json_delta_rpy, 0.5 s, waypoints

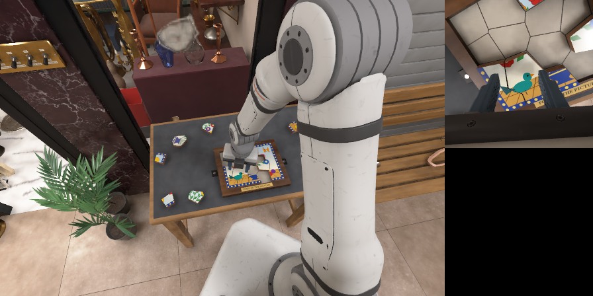R 335 287 60, 1 1 -100, 28 -96 0, 51. Base. Head 26 57. Camera -13 181 739, 49 24 -84, 44 -90 0

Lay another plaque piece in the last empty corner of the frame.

{"arm": {"position": {"x": -46.7, "y": 176.7, "z": 3.2}, "rotation": {"roll": 0.1, "pitch": 0.1, "yaw": 2.2}}, "base": {"forward": 0.1, "left": 0.0, "turn_left": 0.0}, "head": {"pan": -0.2, "tilt": 0.0}}
